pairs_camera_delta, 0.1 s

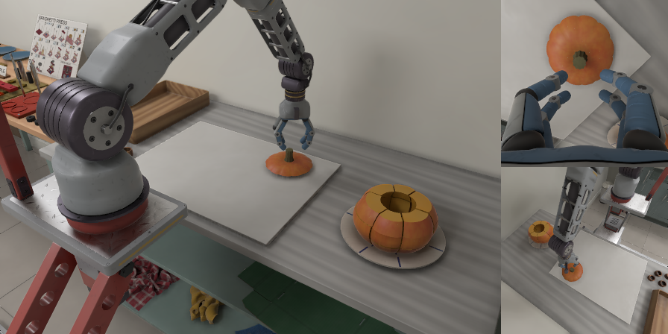R 134 -77 1308, 3 85 53, 100 -4 1, 47, tips 18 -32 147, 18 31 146, -18 32 147, -18 -32 147. Base. Camera 751, -2 -84 -54

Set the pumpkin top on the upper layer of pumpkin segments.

position x=-10 y=+2 z=+15 rotation rx=+0.2 ry=-0.1 rz=+0.1 grip=+1 thumb thumb_x=+0 thumb_y=+0 thumb_z=+0 index index_x=+0 index_y=+0 index_z=+0 middle middle_x=+0 middle_y=+0 middle_z=+0 ring ring_x=+0 ring_y=-1 ring_z=+0 | base forward=+0 left=+0 turn_left=+0.0
